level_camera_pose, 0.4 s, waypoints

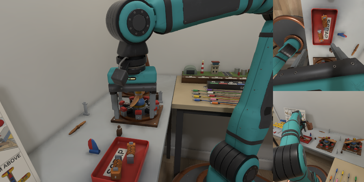R -13 199 403, 0 99 11, -100 0 2, 81. Camera 341, -1 32 95, 100 3 0
R497550351500599511400500502081

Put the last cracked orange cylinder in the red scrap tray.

R503535353500600500400500502080
